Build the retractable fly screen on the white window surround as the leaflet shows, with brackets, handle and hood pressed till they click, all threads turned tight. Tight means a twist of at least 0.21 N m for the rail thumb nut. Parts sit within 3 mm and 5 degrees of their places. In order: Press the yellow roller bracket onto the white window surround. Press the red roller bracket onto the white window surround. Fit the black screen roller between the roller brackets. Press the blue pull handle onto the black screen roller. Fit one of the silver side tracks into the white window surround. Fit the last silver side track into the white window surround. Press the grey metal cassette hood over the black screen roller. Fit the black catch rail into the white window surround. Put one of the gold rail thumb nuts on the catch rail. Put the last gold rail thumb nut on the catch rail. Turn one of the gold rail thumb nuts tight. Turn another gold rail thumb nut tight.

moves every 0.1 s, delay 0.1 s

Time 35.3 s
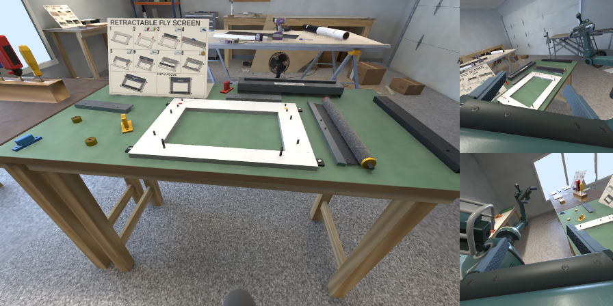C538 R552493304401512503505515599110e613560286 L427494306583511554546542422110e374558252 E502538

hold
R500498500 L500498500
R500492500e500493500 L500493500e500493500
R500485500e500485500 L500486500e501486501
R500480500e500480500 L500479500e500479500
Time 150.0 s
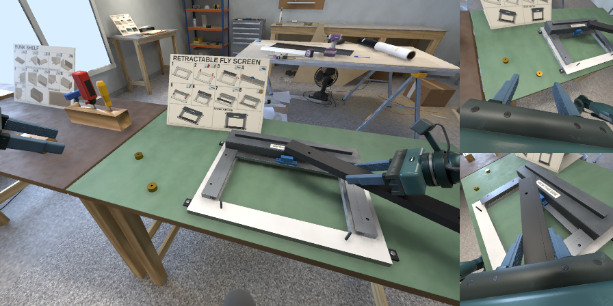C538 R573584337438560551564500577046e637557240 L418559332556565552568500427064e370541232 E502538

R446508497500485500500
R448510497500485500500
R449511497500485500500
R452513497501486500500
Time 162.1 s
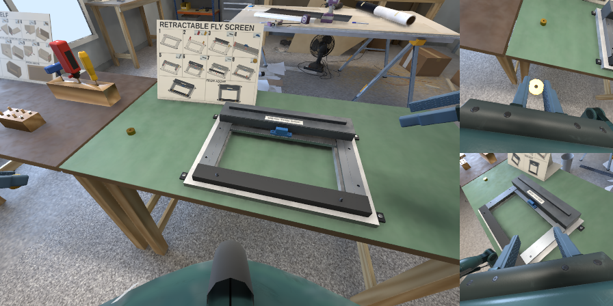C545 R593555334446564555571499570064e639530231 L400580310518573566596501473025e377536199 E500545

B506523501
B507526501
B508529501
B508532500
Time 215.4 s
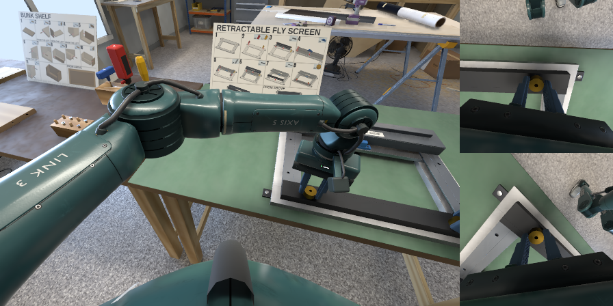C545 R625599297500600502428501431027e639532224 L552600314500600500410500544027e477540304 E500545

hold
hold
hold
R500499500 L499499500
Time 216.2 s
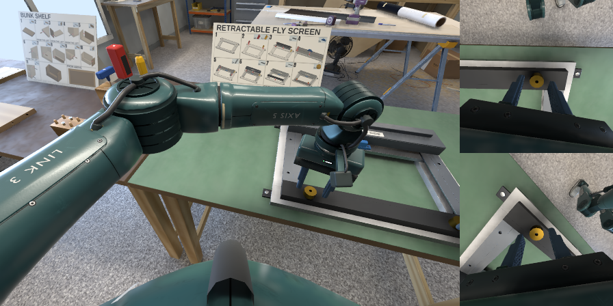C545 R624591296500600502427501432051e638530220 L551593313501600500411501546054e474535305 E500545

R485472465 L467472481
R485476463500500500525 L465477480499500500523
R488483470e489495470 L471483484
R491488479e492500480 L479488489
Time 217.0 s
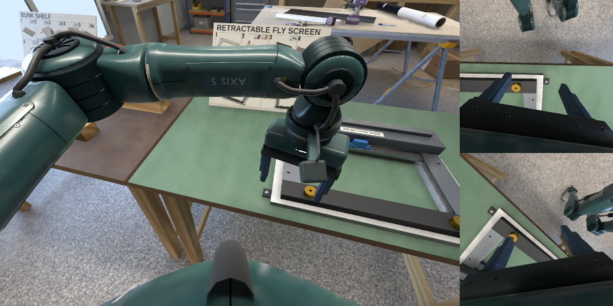C545 R616577276500600502427501431090e632525202 L533579303501600501411501546090e457528309 E500545

hold
hold
hold
hold
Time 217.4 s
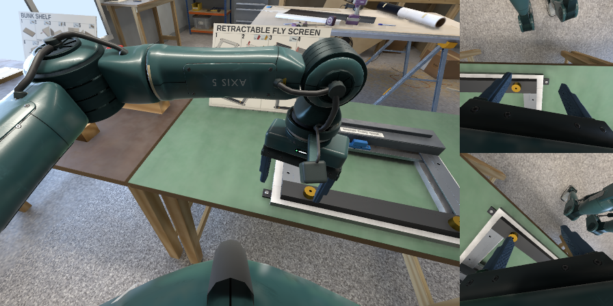C545 R616578276500600502427501431090e632525202 L533579303501600500411501546090e457529309 E500545

hold
hold
hold
hold
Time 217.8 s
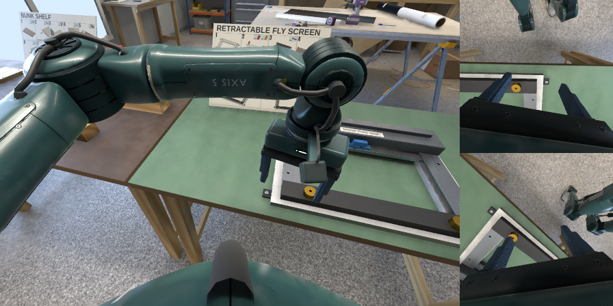C545 R616578277500600502427501431090e632525202 L533579303501600500411501546090e457529309 E500545

done
